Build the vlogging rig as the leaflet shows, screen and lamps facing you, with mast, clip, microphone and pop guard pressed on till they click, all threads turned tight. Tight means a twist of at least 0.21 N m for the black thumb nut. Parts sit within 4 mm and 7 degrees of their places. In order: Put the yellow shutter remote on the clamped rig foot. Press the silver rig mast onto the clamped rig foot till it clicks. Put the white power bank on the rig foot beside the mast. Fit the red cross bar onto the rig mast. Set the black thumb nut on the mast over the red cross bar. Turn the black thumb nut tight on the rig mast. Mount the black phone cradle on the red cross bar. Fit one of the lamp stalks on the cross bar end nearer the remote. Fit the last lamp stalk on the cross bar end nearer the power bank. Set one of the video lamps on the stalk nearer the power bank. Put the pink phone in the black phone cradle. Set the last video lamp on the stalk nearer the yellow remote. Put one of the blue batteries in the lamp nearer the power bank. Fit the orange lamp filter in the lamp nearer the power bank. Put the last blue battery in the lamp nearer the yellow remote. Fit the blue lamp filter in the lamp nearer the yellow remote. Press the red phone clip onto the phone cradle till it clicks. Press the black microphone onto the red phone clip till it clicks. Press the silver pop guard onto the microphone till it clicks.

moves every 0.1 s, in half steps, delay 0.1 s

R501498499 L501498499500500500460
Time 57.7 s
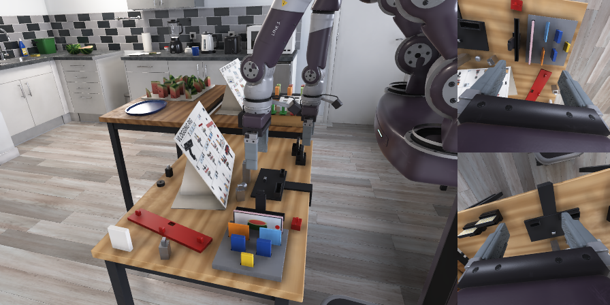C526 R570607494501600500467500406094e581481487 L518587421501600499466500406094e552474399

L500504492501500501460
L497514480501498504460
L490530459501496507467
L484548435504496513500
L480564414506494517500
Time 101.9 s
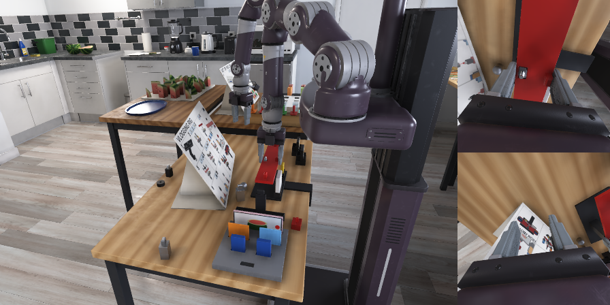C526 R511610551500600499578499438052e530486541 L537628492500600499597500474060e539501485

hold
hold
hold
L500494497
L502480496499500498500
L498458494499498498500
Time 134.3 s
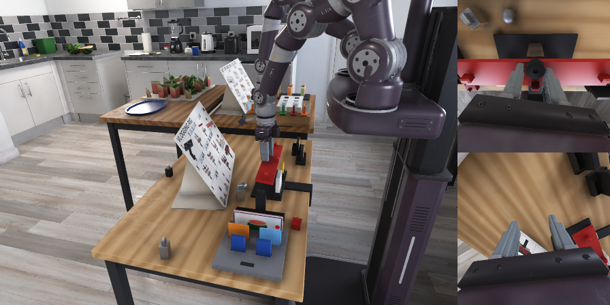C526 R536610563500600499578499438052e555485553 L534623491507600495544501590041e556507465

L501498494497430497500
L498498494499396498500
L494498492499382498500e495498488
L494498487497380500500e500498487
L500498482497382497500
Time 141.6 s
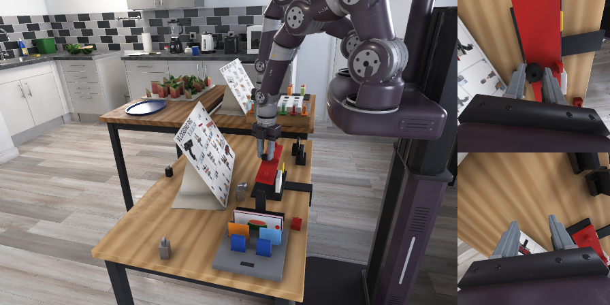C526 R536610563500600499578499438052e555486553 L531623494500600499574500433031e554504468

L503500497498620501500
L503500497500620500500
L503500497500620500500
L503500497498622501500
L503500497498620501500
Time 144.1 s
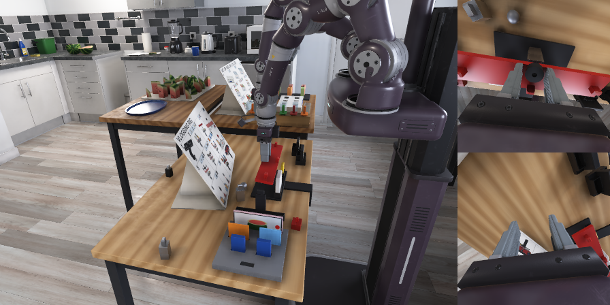C526 R536610563500600499578499438052e555486553 L532623494502600500519500598040e553505469

Re498500501 L502498499500386500500e502500496
L502498499500388500500
L500498500500388500500
L502498499502388499500
L500498497502386499500
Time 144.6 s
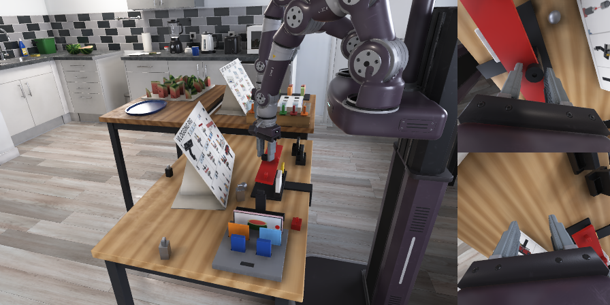C526 R536610563500600499578499438052e555486553 L532623494501600501425500567040e553504468

L499498498500388500500
L502500499500388500500
L502500499502388499500
L500498497502386499500e503502497
L500498497502386499500
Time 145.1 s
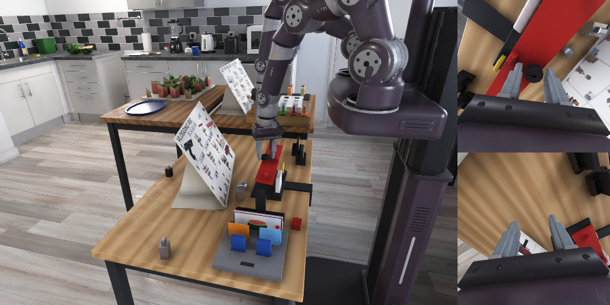C526 R536610563500600499578499438052e555486553 L532623494499600501404500471040e553504469

L502498499502388499500
L502498499500388500500
L503500497500386500500
L502498499502386499500
L500498497502388499500
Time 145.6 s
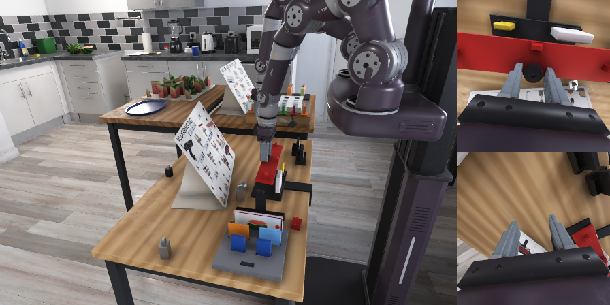C526 R536610563500600499578499438052e555486553 L532623494498600500477499403040e554504469

L500498497502388499500
Re498500501 L503498497502386499500e505506496
L503498497500386500500
L502498499500386500500
L502500499502388499500
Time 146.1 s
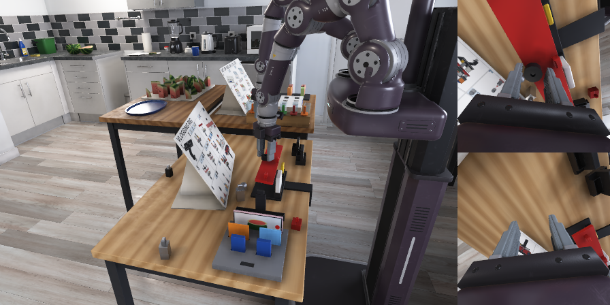C526 R536610563500600499578499438052e555486553 L532623493499600498571499430040e554504469

L502500499502388499500
L502498496500388500500
L502498496500394500500
L503498497500432500500
hold
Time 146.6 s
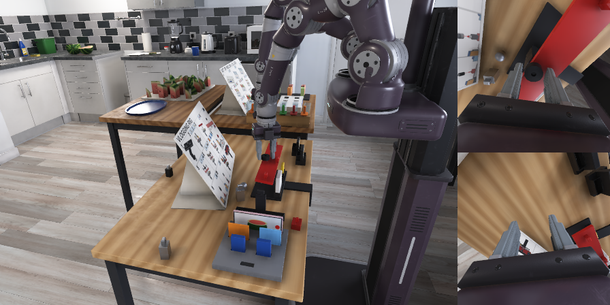C526 R536610563500600499578499438052e555486553 L532623493501600498598499520040e553504469

hold
hold
L500500497501502502486
L500500497501512502500
L502498499500550500500
L502498499500590500500
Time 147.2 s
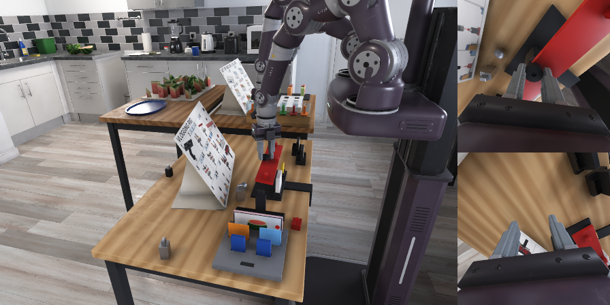C526 R536610563500600499578499438052e555486553 L532623493501600499598500521031e553504469

Re498500501 L502498499500610500500e505504496
L502498499498614501500
L502498499500614503500
L503498497500614500500
L504498499500616500500
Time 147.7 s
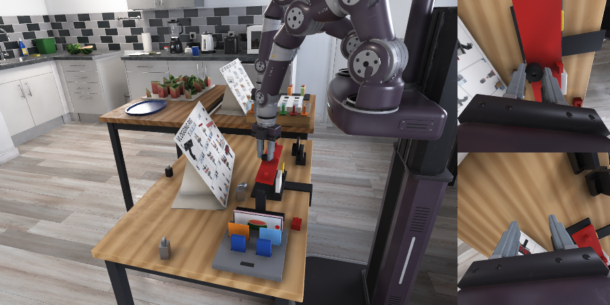C526 R536610563500600499578499438052e555486553 L531623493499600498575500434031e554505469

L504498499500614500500
L504498499500614500500
L505498496500614503500
L505498496500614503500
L505498496498614501500
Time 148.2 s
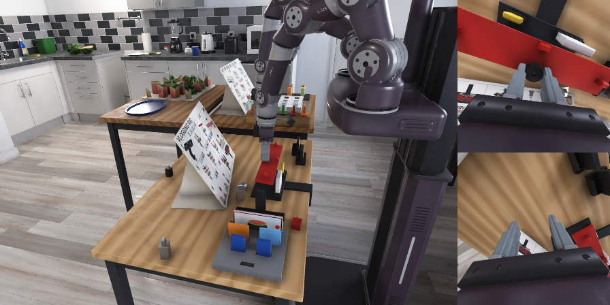C526 R536610563500600499578499438052e555486553 L531623494498600500481500402031e554504469

L505498496497614500500
Re498502501 L503498495498614501500e500504497
L503498495498614501500
L503498495497614503500
L503498495497614503500
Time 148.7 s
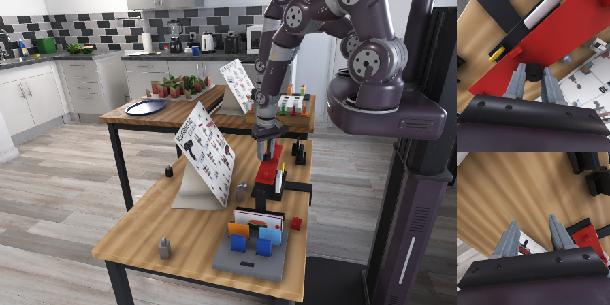C526 R536610563500600499578499438052e555486553 L532623494500600502406501467031e553504468

L502498493498614504500
L502498493500612503500
L501500494500614503500
L501500494500614503500
L501500494500614503500
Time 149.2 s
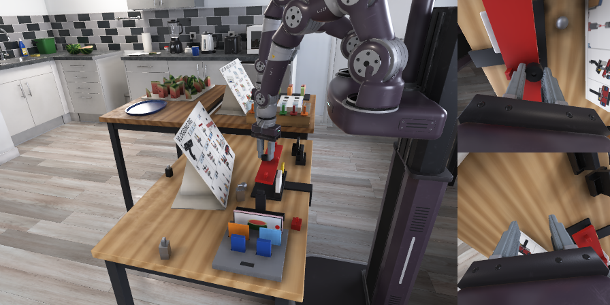C526 R536610564500600499578499438052e555486553 L532623494502600502423500564031e553504469

L501500494500614503500
Re500500500 L501500494500614503500e505506496
L499500496500614503500
L499500496500606503500
L500500497501572502500
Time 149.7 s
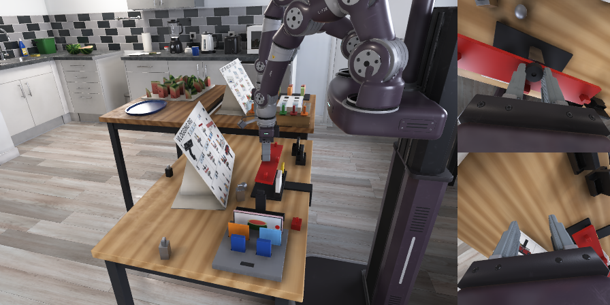C526 R536610563500600499578499438052e555486553 L532623494502600500516500599031e553505468

L500500497501530502510
hold
L500498497500490500500
L502498499500448500500
L502498499500406500500
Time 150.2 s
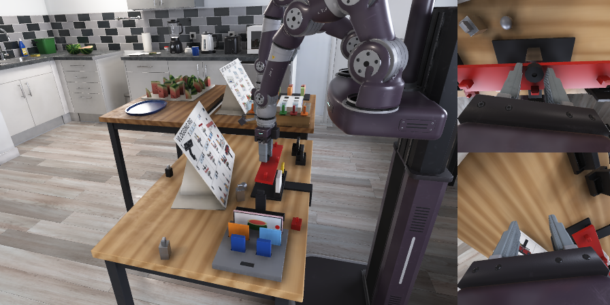C526 R536610563500600499578499438052e555486553 L532624493502600500545500589041e553505468

L502498499500386500500
L502498499500382500500
L502498499502382499500
L500498497502382499500e503500497
L500498497500382500500
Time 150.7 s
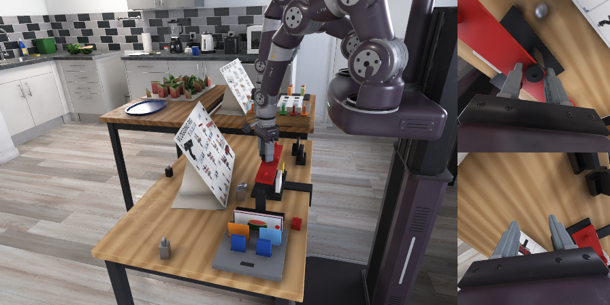C526 R536610563500600499578499438052e555486553 L532624494502600501452500588041e553504469

L502500499500382500500
L500498500500382500500
L502498499502382499500
L500498497502382499500
Re498500501 L500498497502382499500e503502497
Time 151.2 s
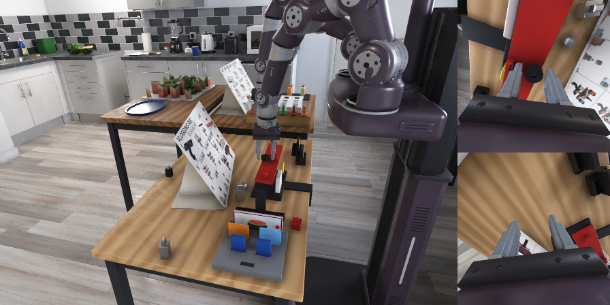C526 R536610563500600499578499438052e555486553 L532624494500600501400500499041e553504469

L500500497502382499500
L502498499500382500500
L503498497500382500500
L502498499502382499500
L502500499502382499500
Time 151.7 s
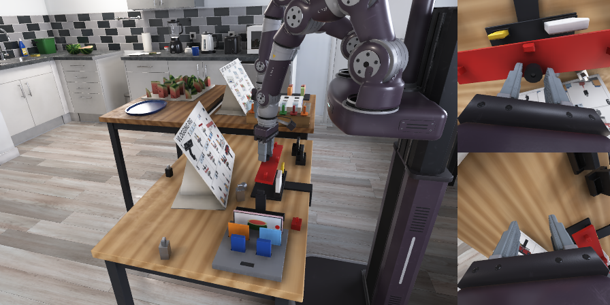C526 R536610563500600499578499438052e555486553 L532624494498600500453499412041e553504469

L500498497502382499500
L500498497502382499500
Re498500501 L503498497502382499500e505506496
L503500497500382500500
L503498497500382500500
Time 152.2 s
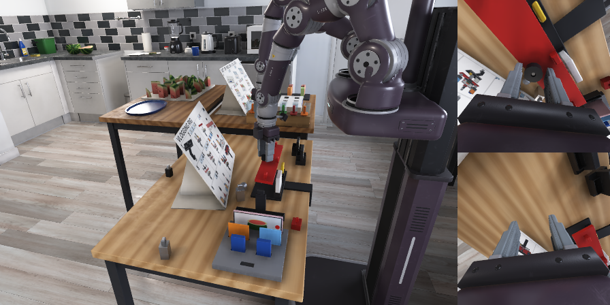C526 R536610563500600499578499438052e555486553 L532624494499600499556500417041e554505469

L502498499502382499500
L502498499502382499500
L502500499500382500500
L500498497500390500500
L502498499500430500500
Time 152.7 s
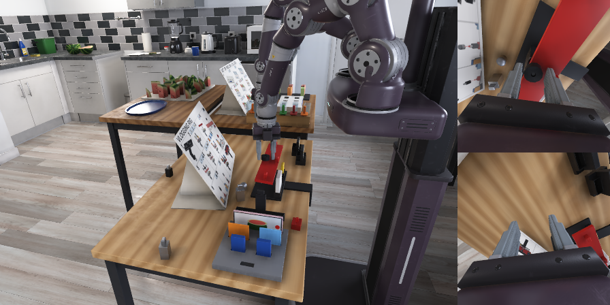C526 R536610563500600499578499438052e555486553 L532624494501600498599499510041e553505469

hold
L503500497500496500500
hold
L500498497500500500485
L500498497501502502500
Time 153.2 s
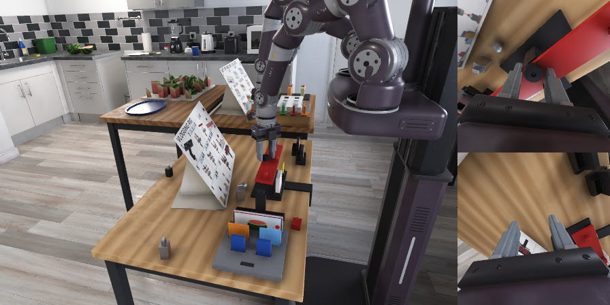C526 R536610563500600499578499438052e555486553 L532624494501600498591500540041e553505469

L500498497501512502500
L500498497500552500500
L500498497498592501500e502502499
L502498499500614503500
L502498499498618501500
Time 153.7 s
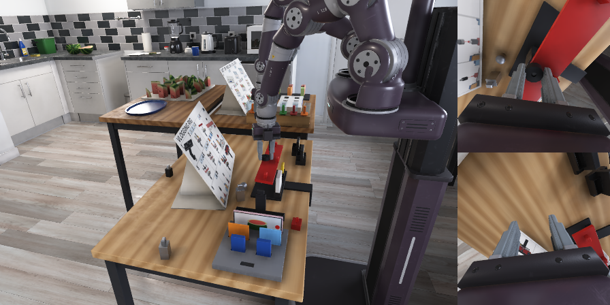C526 R536610563500600499578499438052e555486553 L532624493500600498600499496031e553505469

L502498499500618500500
L503498497501616502500
L503498497501618502500
Re498502501 L503498497498618501500e505502496
L503498497498618501500
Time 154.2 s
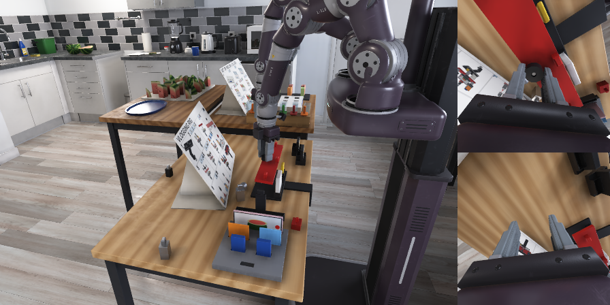C526 R536610563500600499578499438052e555486553 L531624494499600499543500410031e553504469

L503498497500616500500
L505498496500618500500
L505498496498618501500
L505498496498618501500
L503498495498618501500
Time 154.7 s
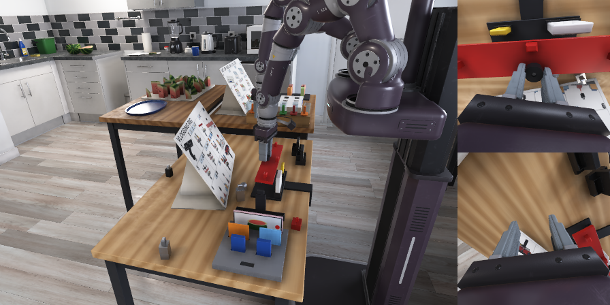C526 R536610563500600499578499438052e555486553 L531624494499600501442500419031e553504469

L503498495498618501500
L503498495498618501500
L503498495497618503500
Re498502501 L502498493498616504500e505504496
L502498493500616503500
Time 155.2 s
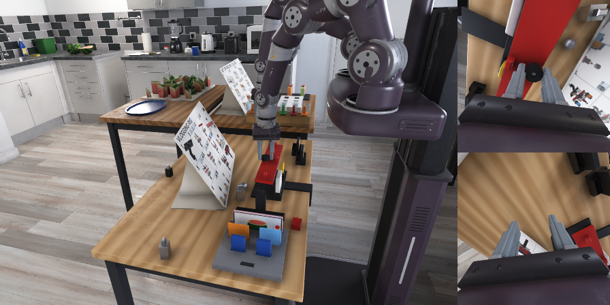C526 R536610563500600499578499438052e555486553 L532624494501600502401500512031e552504469

L502498493500618503500
L501498494500618503500
L501498494500618503500
L501498494500618503500
L501498494500618503500
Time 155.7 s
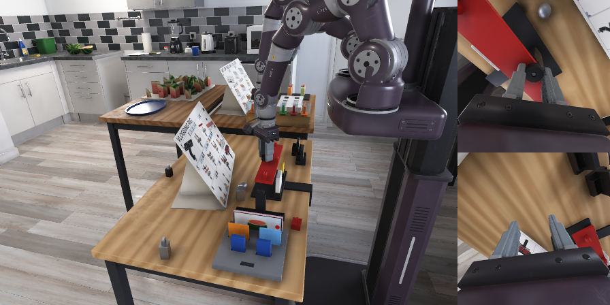C526 R536610563500600499578499438052e555486553 L532624494502600501463500593031e553505468

L501498494500618503500
L501498494500610503500
L500498497498572501500
L500498497500530500510
L500498497500506500509
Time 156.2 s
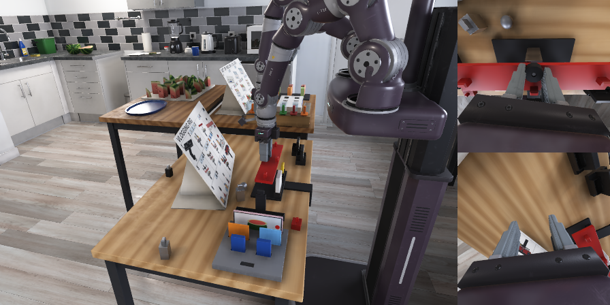C526 R536610563500600499578499438052e555486553 L532624494502600500546500589031e553505469

L500498497500490500500
L502500499500448500500
L503500497500406500500e502502496
L502498499500386500500
L500498497500382500500
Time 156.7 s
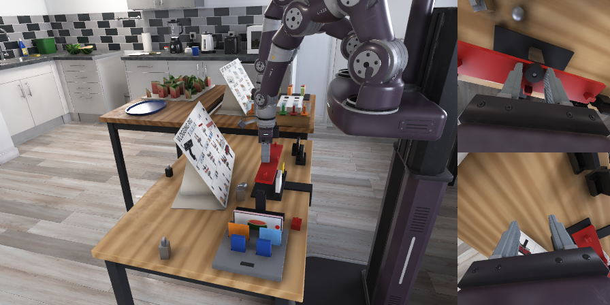C526 R536610563500600499578499438052e555486553 L532624494502600500503500600040e553505468

L499496498500382500500
L502498499502382499500
L502498499502382499500
L502500499500382500500
Re498500501 L502498499500382500500e504502499
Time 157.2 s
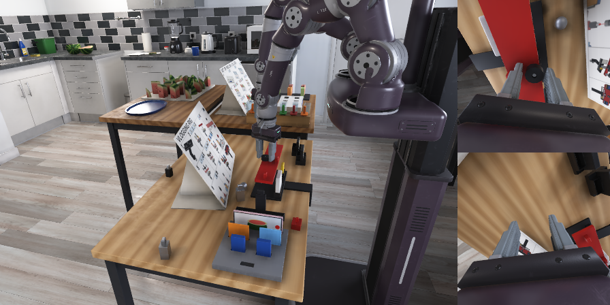C526 R536610563500600499578499438052e555486553 L532624494501600502413500550040e553504469

L502498499502382499500
L500498497502382499500
L500500497502382499500
L500498497502382499500
L502498499502382499500
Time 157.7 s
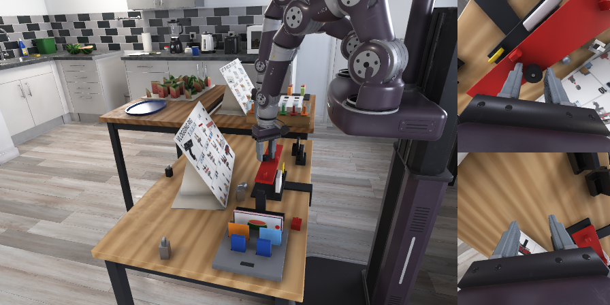C526 R536610563500600499578499438052e555486553 L532624494499600501414500448040e553504469

L502498499502380499500
Re498500501 L503498497502380499500e504504499
L502498496502382499500
L500498497502382499500
L502500499502382499500
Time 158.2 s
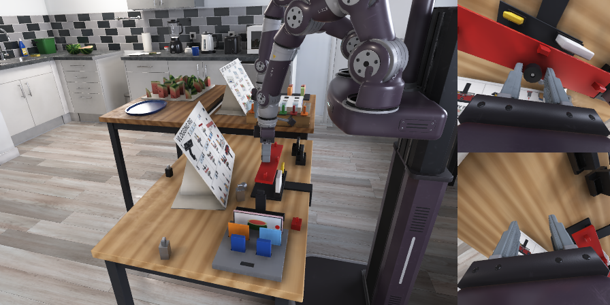C526 R536610563500600499578499438052e555486553 L532624493498600500505500400040e554504469

L502500499500382500500
L502498499499382498500
L502498499502382499500
Re500498500 L503498497502382499500e502504493
L503498497502384499500
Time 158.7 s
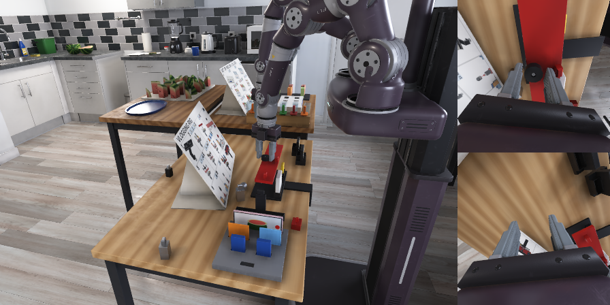C526 R536610563500600499578499438052e555486553 L532624494500600498591500458040e553505469

L502498499500382500500
L500500497500390500500
L500500497500430500500
hold
L503498497
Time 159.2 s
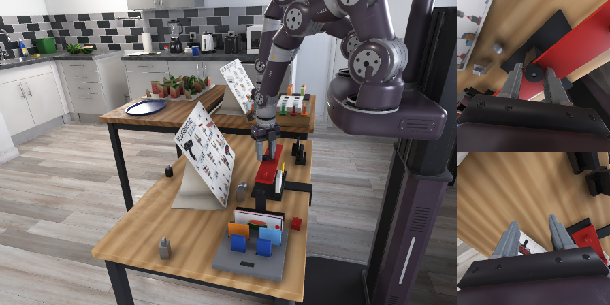C526 R536610563500600499578499438052e555486553 L532624493501600498592500540040e553505469

hold
L502498499500500500486
L502498499500502500500
L502498499501512502500
L502498499501546502500
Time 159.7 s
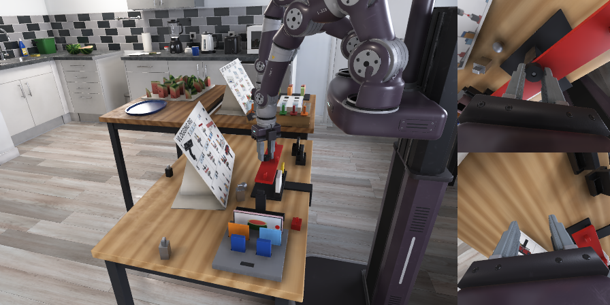C526 R536610563500600499578499438052e555486553 L532624493501600498592500539031e553505469

L502498499500582500500
L502498499500600500500
L502498499498602501500
L502498499498604501500
L503498500501604502500e503500497
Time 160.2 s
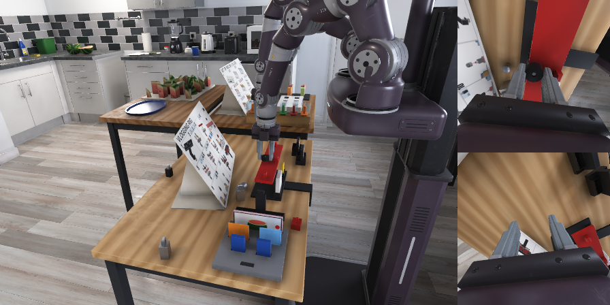C526 R536610563500600499578499438052e555486553 L531624493500600498593499464031e553505469

L504498499501604502500
L504498499501604502500
L504498499500604500500
L506498498500604500500
L506498498498604501500
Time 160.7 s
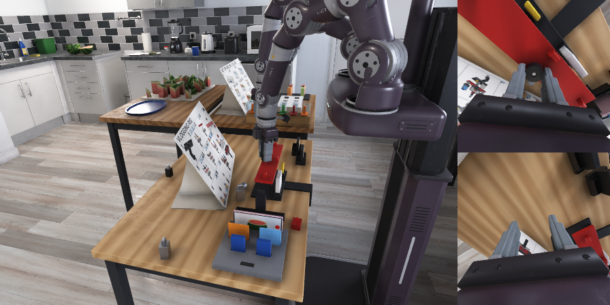C526 R536610563500600499578499438052e555486553 L531624494499600499525500403031e553505469

L506498498498604501500
L505498496500604500500
Re498502501 L505498496500604500500e501502494
L506498495498604501500
L506498495498604501500
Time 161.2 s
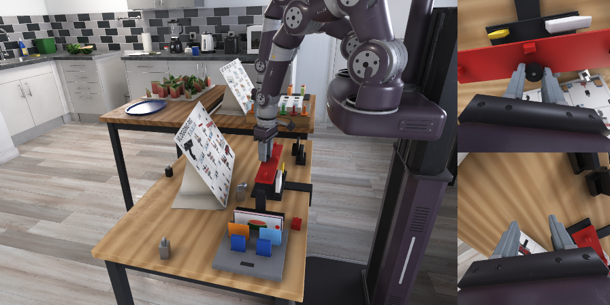C526 R536610563500600499578499438052e555486553 L531624494499600501436500423031e553504469

L505498493497604500500
L505498493497604500500
L503498495497604503500
L503498495497604503500
L502498493498604501500
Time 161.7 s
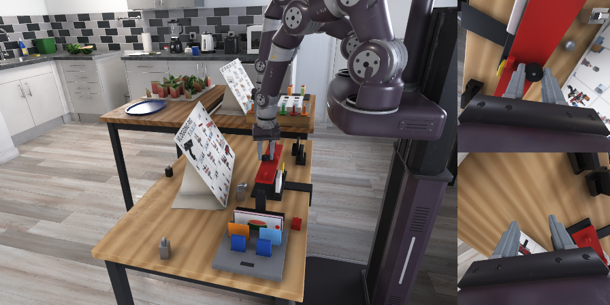C526 R536610563500600499578499438052e555486553 L532624494500600502400500507031e553505469

L502498493500602503500
L502498493500588503500
L501498494500574503500
L501498494500566503500
L501498494500566503500
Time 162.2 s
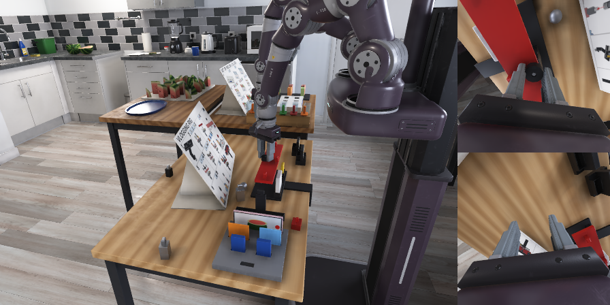C526 R536610563500600499578499438052e555486553 L532624494502600501436500577031e552505469

L501498494500564503500
Re498502501 L501498494500564503500e505504496
L501498494498564501500
L502498496500562500500
L503498497500548500500
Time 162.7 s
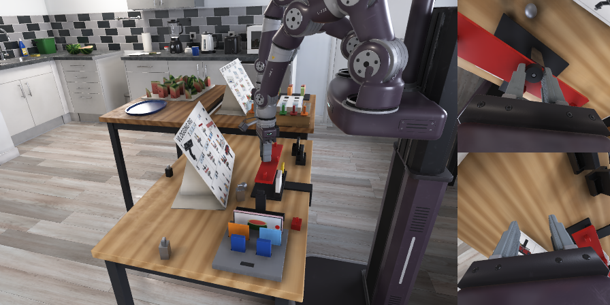C526 R536610563500600499578499438052e555486553 L531624494501600500488500599031e553505469

L505498496500534500500
L503498497500488500500
hold
hold
hold
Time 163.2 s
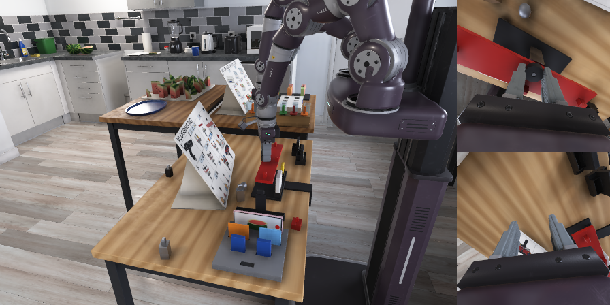C526 R536610563500600499578499438052e555486553 L532624494502600500497500600031e553505469

hold
L499498498500504500490
L499498498500512500500
L499498498501520502500
L499498498501522502500
hold
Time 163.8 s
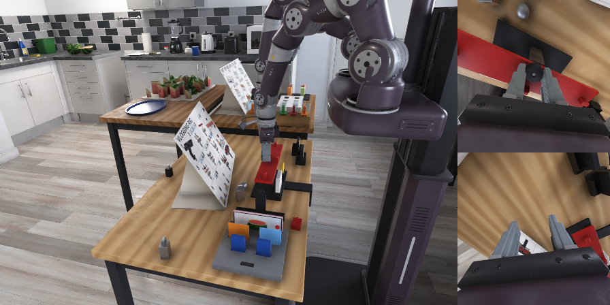C526 R536610563500600499578499438052e555486553 L532624494502600500503500600030e553505469

hold
hold
L500498497500506500510
hold
hold
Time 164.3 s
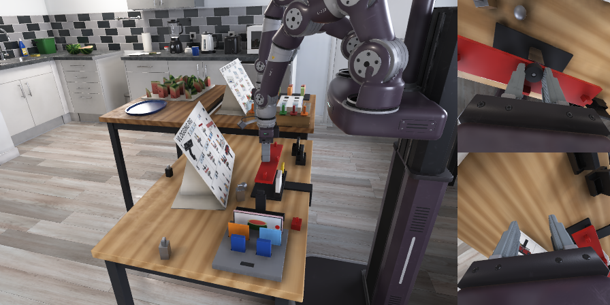C526 R536610563500600499578499438052e555486553 L532624494502600500508500600040e553505469

hold
L502492499
L502478499
L501462489499498498500
L501446473494498492500
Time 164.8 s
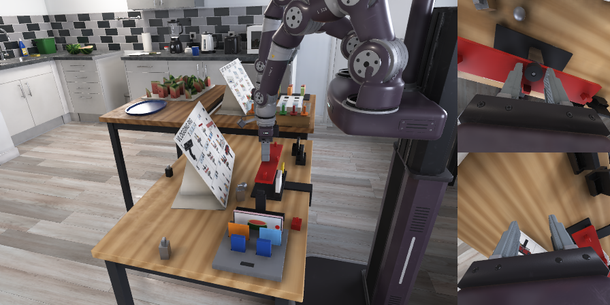C526 R536610563500600499578499438052e555486553 L532622494502600500510500600040e553504468

L499448452488480489500
L494466427487448490500
L490488407485424492500
L489504397485412494500
L487512394483408496518
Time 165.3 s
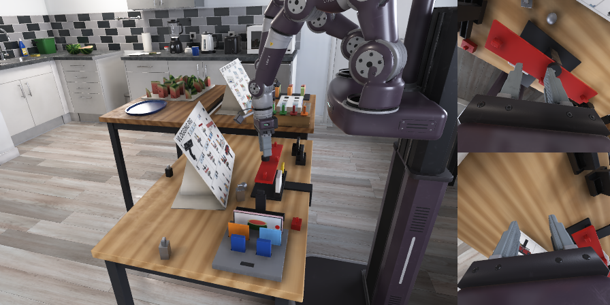C526 R536610563500600499578499438052e555486553 L530613480510599493478509597040e551495460

L488514395483408496500
L488516395485408497500e470512442
Re500502500 L489516400486410499500e474516438
L488512411492426506500e488508439
L483510426502450524500
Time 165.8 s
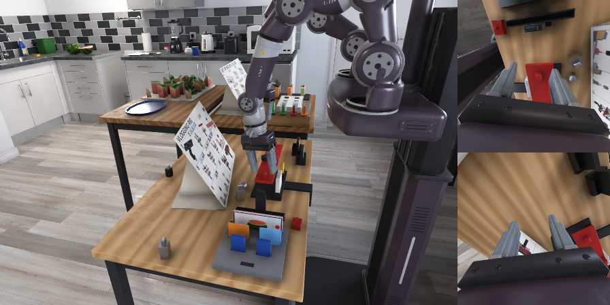C526 R536610563500600499578499438052e555486553 L526616453520598493415521548058e543498446

L485508442504474533500
L489504462503490529500
L495502481501498517500
hold
hold
